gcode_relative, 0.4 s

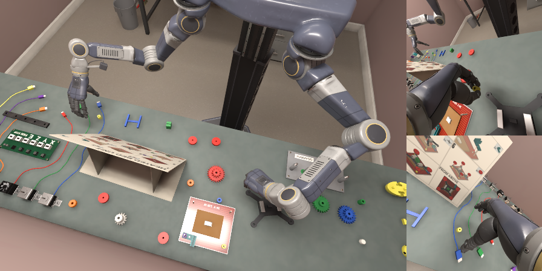R 468 -500 114, 0 0 -100, 96 29 0, 96, tips 15 -12 123, 21 106 124, 4 106 125, -13 107 122, -28 104 102. L 419 273 103, -1 0 -100, 47 88 0, 7, tips 15 -34 124, 24 -55 126, 6 -57 125, -10 -42 56, -22 -42 51. Base. Camera 726 193 921, -42 -21 -88, -50 86 3

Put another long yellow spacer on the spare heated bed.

T2 G91 G1 X86.2 Y-22.3 Z-5.0 A0.2 B0.0 C10.1 S0.0
T2 M100 (ring) 0.4 -1.7 0.2
